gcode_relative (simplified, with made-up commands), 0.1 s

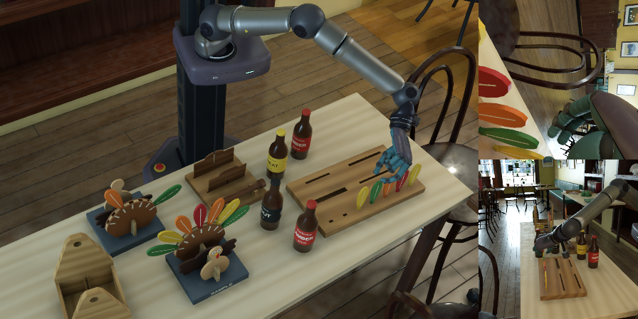R 690 298 147, 12 -69 -72, 98 18 0, 21, tips 15 29 124, 23 65 125, 6 65 125, -10 40 66, -21 39 59. Base. Camera 1608 -523 1401, -63 26 -73, 33 94 5

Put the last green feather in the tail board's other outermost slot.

G4 P0
